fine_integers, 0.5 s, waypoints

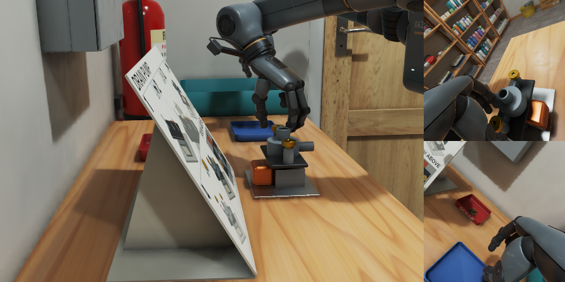R 508 -189 171, -1 0 -100, 100 0 -1, 14, tips 17 26 124, 25 67 125, 6 44 75, -13 40 66. L 555 146 110, -1 -1 -100, 68 -73 0, 43, tips 14 -13 123, 26 -72 125, 6 -73 125, -13 -40 67. Camera 856 1061 341, -17 -95 -27, -98 18 -2
50833,-18890,17109,-22137,-22216,51,1354,1705,2551,12355,2537,6743,12504,560,4367,7467,-1313,4047,6636,55466,14621,11016,29166,11463,-206,4263,1438,-1346,12336,2585,-7245,12471,560,-7273,12490,-1313,-4043,6650

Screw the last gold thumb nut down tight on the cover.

50875,-18780,17114,-22146,-22218,60,1363,1702,2510,12355,2532,6751,12506,560,4372,7412,-1325,4036,6617,55289,14855,12909,28897,12113,-217,5727,1674,-870,12343,2691,-8458,12473,560,-8487,12494,-1335,-4015,6640
